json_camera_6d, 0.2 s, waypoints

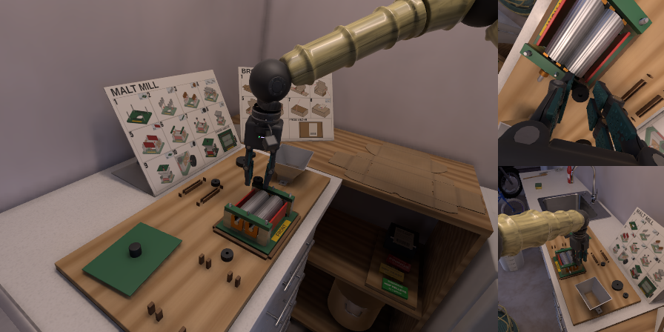R 23 25 659, -9 86 50, -98 -16 10, 32. Base. Camera 1363, 9 -86 -50
{"arm": {"position": [0.023, 0.025, 0.659], "rotation": [-0.167, 0.485, -0.859, -0.982, -0.160, 0.100], "gripper": 0.032}, "base": [0.000, 0.000, 0.000]}

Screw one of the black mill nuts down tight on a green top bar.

{"arm": {"position": [0.024, 0.025, 0.659], "rotation": [0.306, 0.497, -0.812, -0.948, 0.083, -0.307], "gripper": 0.032}, "base": [0.000, 0.000, 0.000]}
